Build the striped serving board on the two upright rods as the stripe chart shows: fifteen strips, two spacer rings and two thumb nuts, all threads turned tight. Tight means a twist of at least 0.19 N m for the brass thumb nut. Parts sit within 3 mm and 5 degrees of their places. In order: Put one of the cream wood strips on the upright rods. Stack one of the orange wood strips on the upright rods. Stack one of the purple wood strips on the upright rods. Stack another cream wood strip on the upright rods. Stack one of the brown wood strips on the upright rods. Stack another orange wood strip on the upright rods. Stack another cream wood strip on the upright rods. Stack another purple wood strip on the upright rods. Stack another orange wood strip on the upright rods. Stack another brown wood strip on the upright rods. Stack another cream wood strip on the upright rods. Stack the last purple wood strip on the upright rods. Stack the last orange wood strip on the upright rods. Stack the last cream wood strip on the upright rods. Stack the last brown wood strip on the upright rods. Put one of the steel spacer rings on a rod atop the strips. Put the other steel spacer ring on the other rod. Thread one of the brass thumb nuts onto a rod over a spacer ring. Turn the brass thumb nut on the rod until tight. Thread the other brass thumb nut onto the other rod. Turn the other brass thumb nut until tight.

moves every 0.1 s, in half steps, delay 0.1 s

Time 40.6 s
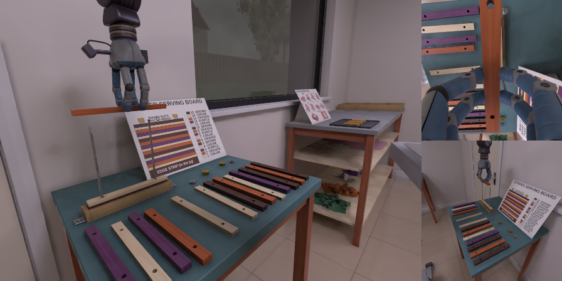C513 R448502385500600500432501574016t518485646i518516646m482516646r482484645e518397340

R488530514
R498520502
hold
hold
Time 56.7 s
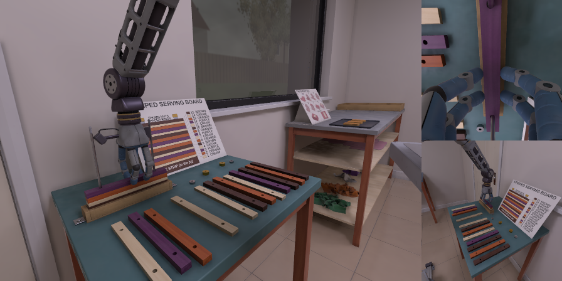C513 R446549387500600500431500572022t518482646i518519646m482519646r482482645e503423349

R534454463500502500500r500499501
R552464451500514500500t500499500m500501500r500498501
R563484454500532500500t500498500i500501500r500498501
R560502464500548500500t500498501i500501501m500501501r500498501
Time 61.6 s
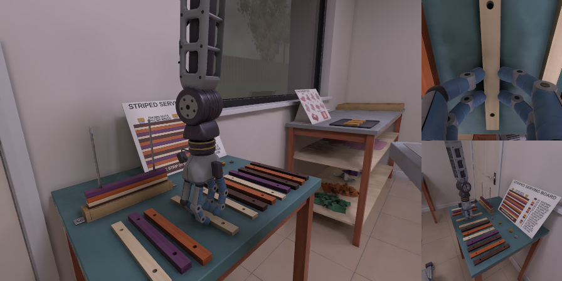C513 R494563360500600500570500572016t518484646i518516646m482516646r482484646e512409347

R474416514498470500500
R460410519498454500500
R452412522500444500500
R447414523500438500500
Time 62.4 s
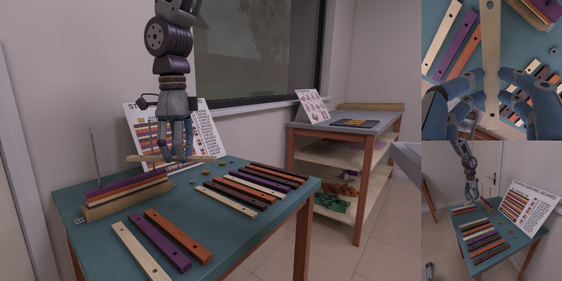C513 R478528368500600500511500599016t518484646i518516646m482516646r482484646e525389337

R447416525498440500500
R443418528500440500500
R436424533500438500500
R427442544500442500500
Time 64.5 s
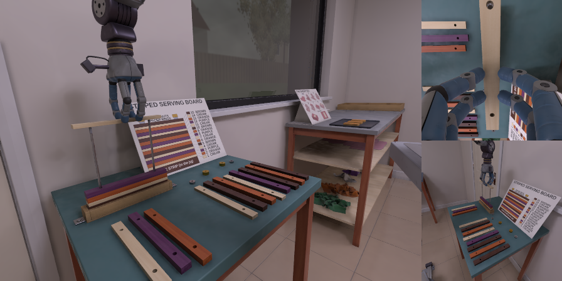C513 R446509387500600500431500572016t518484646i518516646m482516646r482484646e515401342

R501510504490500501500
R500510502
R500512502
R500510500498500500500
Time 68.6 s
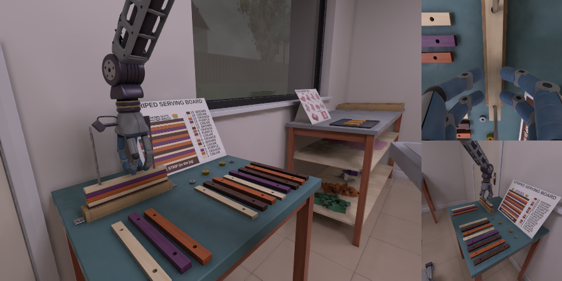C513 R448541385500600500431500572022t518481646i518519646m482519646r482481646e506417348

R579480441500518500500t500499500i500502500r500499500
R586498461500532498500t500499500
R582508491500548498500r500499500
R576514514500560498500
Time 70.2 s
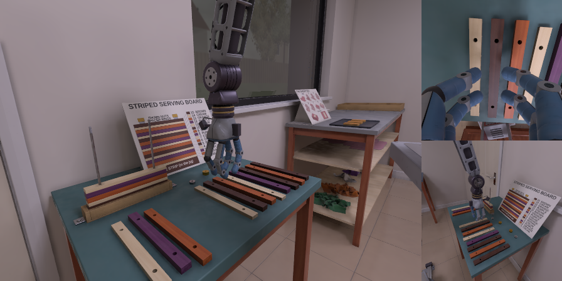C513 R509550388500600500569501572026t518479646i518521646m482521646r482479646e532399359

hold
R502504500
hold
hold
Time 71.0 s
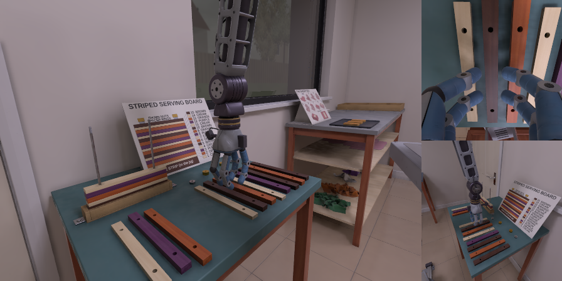C513 R513558384500600500572500570026t518479646i518521646m482521646r482479646e530405363

R518532482
R509524491
R504518497
R500516500
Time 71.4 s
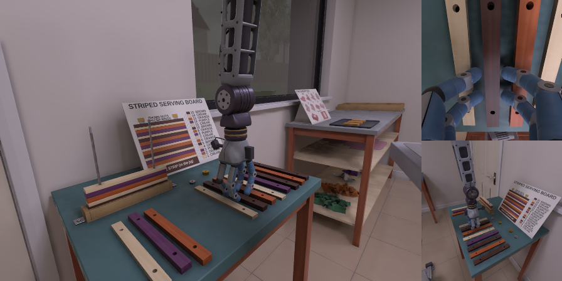C513 R516563381500600500572500570025t518479646i518521646m482520646r482479646e528409366

hold
R500504500i500501501
hold
hold
R500502498500500500500t500502501i500498501m500498501r500502501
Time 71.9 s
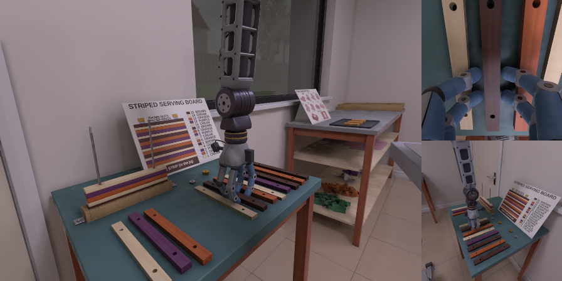C513 R516564382500600500572500570025t518479646i518520646m482520646r482479646e528410366

Rt500504501i500496501m500496501r500504501
Rt500505500
Rt500502499i500498499m500498499r500502499
Rt500510496i500486494m500485494r500514494
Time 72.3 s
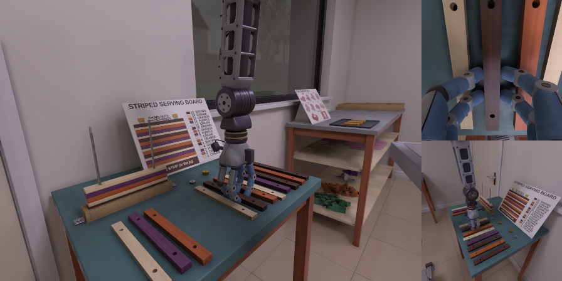C513 R516564382500600500572500570020t518483647i518519647m482518647r482482647e528409366

Rt500518492i500474488m500474488r500526488
R500502500t500523489i500467483m500467483r500533483
hold
Ri500469484
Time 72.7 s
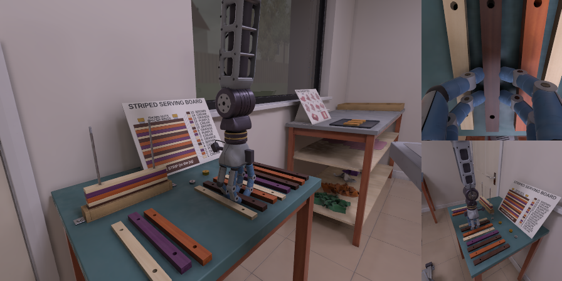C513 R516564381500600500572500570016t518485646i518516645m482516646r482484646e528410366

hold
hold
R500478500
R496454501500498500500
R478428503500484500500
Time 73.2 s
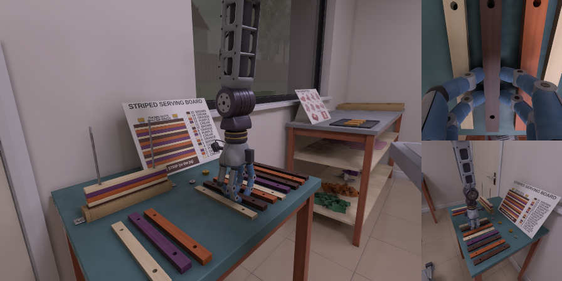C513 R516563381500600500572500570016t518485646i518516645m482516646r482484646e528408365

R456416504500468500500
R436412504500454500500
R424418506500446500500
R418420507500442500500
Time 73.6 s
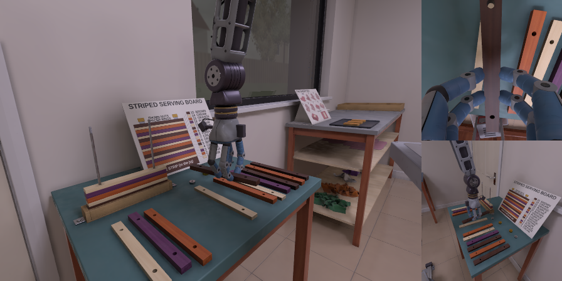C513 R508546382500600500555500583016t518485646i518516645m482516646r482484646e531396355

R418418507498440500500
R418420507498440500500
R418420507500442500500
R418420507500442500500
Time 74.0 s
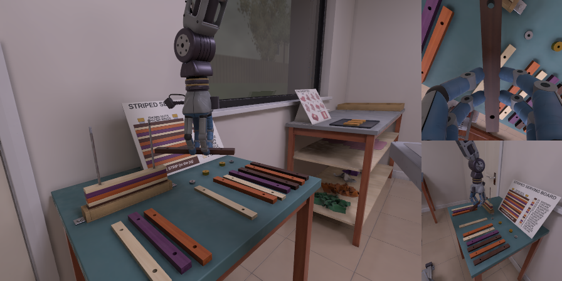C513 R490529383500600500515500599016t518485646i518516645m482516646r482484646e531390346

R418420507498442500500
R416422507498442502500
R414424507500442502500
R408434508500442500500
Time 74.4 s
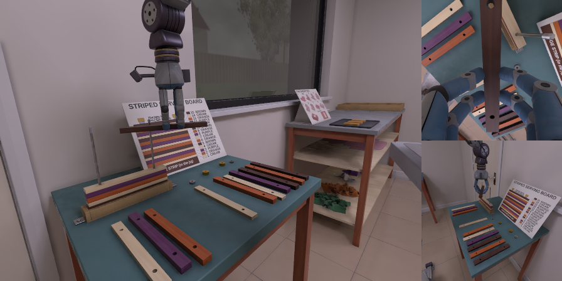C513 R473512385500600500472500596016t518485646i518516645m482516646r482484646e529388340

R404450506500444500500
R406480506498454500500
R416506507498466500500
R448528505500482500500
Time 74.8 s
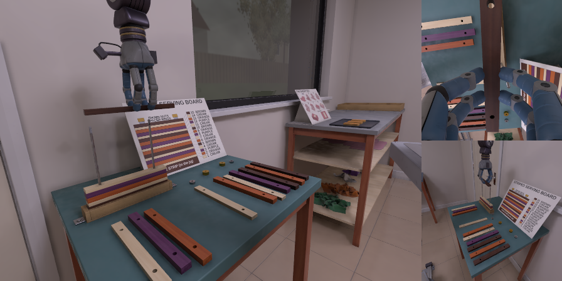C513 R453501386501600500437500577016t518485646i518516645m482516646r482484646e521394340

R480530501
R496520501
R500510500500500502500
hold
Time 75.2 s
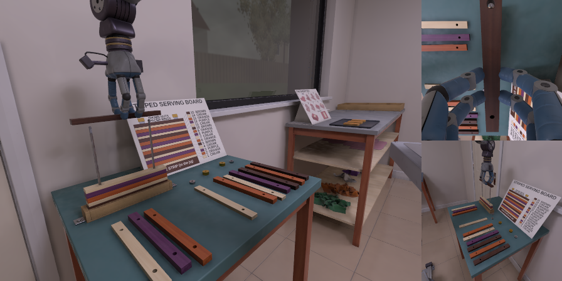C513 R446506387501600500431501572016t518485646i518516645m482516646r482484646e515400341

hold
hold
R500502502
R500504502
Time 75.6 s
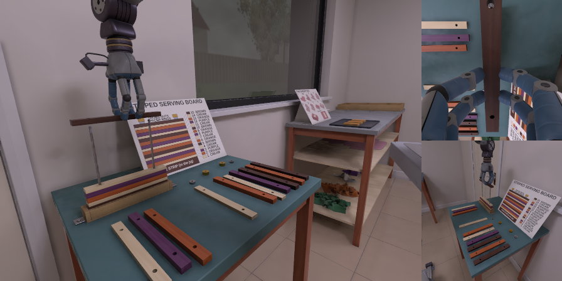C513 R446507387500600500431500572016t518485646i518516645m482516646r482484646e516400341

R500508500
R500510500
R500510500500500502500
R502510500501500504500
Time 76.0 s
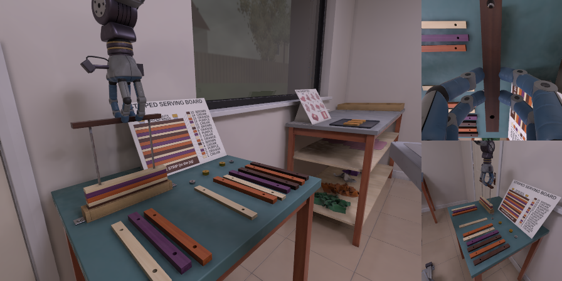C513 R446509387500600500431500572016t518485646i518516645m482516646r482484646e515400342

R504510499501500504500
R502512500501500504500
R502512500501500504500
R500510500
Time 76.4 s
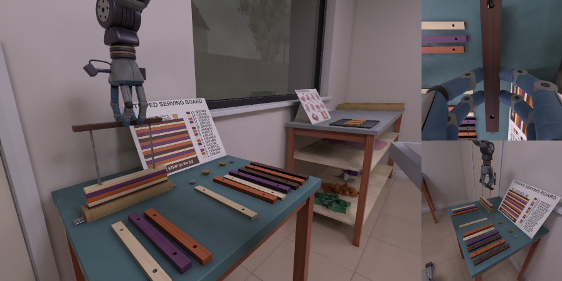C513 R446511387497600500431498572016t518485646i518516645m482516646r482484646e516400342

R500512500
R500512500
R500510500
R500506500
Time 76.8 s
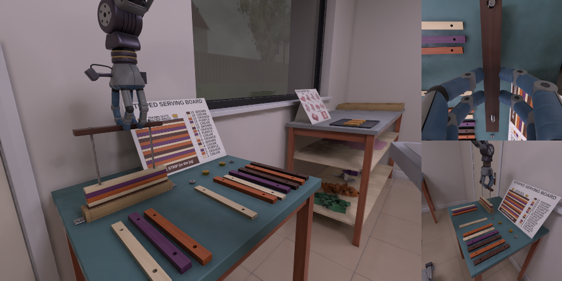C513 R446513387496600501431497572016t518485646i518516645m482516646r482484646e515401342

hold
hold
R500502500
R498518500499500496500
R498538500499500492500
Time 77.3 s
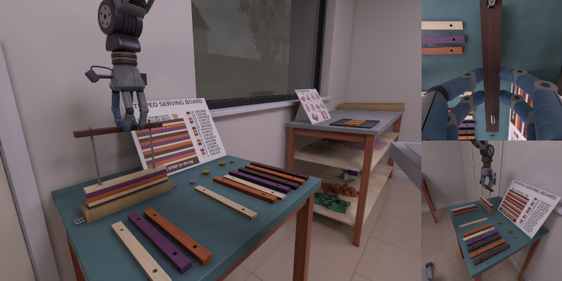C513 R446515387497600500431498572016t518485646i518516645m482516646r482484646e514402343

R498554500
R498558500
R500564500
R500566500
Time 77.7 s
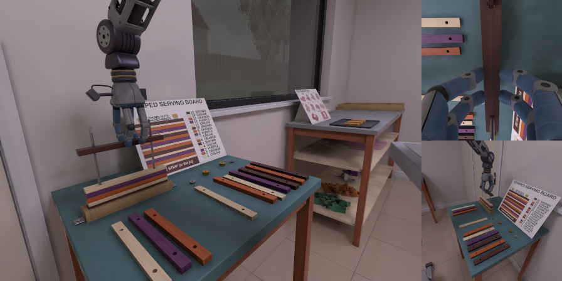C513 R446526387500600500431500572016t518485646i518516645m482516646r482484646e511407345

R502564500
R500562500
R500554500
R500544500
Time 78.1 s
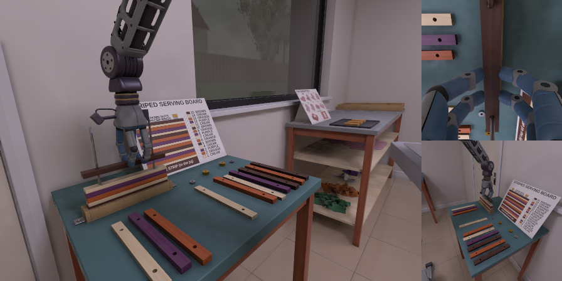C513 R446541387500600500431500572016t518485646i518516645m482516646r482484646e506417348

R500530500
R500518500
R500508500
hold
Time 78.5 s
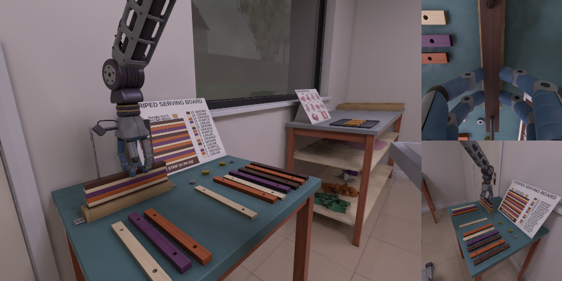C513 R446545387500600500431500572016t518485646i518516645m482516646r482484646e505419349

hold
Rt500512495i500484494m500483493r500517493
Rt500501500i500499500m500499500r500501500
Rt500499500i500501500m500501500r500499500
hold
Rt500500499
Rt500499500i500501500m500501500r500500499
Rr500499500
Rt500499500r500499500
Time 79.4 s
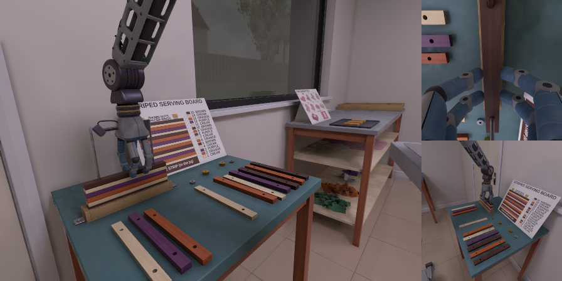C513 R446545387500600500431500572021t518482646i518519646m482519646r482481646e505419349

R500488498
R502466498
R516454484
R543456456t500499500m500501500r500499500
R567470441500492498500i500501500
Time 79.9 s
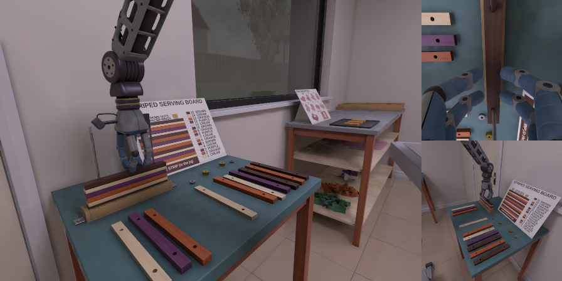C513 R447540386500600500431500572022t518481646i518519646m482519646r482481646e507415347

R586486446500480498500t500499500m500502500
R595504471500464500500r500499500
R597512499498448500500t500499501i500501501r500499501
R593518520498438498500
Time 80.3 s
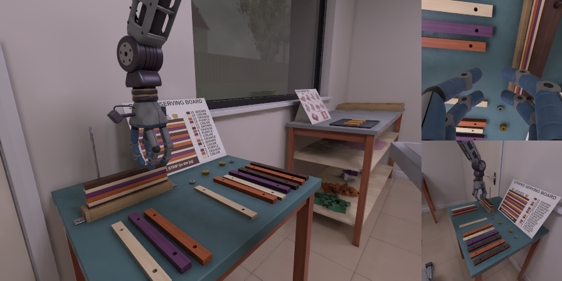C513 R464536375500600501421499561024t518480646i518520646m482520646r482480646e515401342

R592518526500434498500
R594518524500434500500
R592518524500434500500
R592518526500434500500
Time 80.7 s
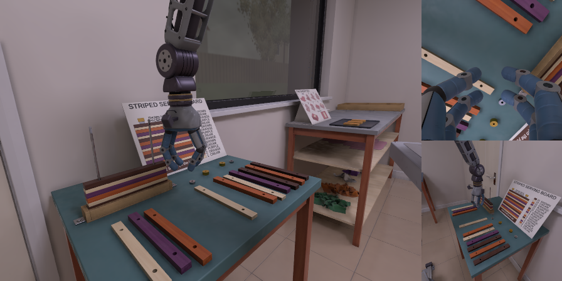C513 R484540380500600500402500518026t518479647i518521647m482521646r482479647e523398348

R592520526500434498500
R594520526500434498500
R592518524500434500500
R590518525500436500500
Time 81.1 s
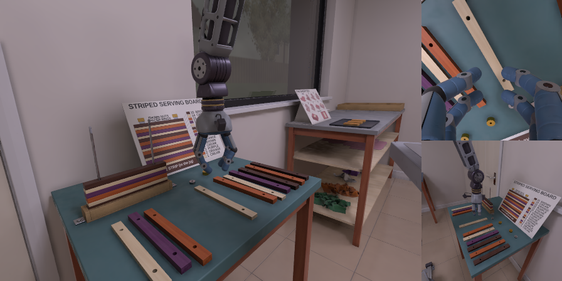C513 R507545386500600500406500465026t518479647i518521647m482521646r482479647e534396357

R588522523500438500500
R569528519500450500500
R540536511500470498500
R515532504500488498500
